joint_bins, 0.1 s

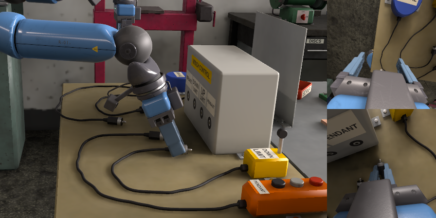R joints 20 22 69 5 -66 -11, 630 -399 877, 42 -7 -91, -17 -98 0, 18. L joints -14 28 81 0 -109 14, 582 92 981, 0 0 -100, 0 -100 0, 94. Torso joints 773. Base. Camera 414 -1226 1250, 21 92 -33, 98 -20 5

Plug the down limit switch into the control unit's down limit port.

127 128 134 127 122 130 1 128 128 128 128 128 128 255 128 128 128 128
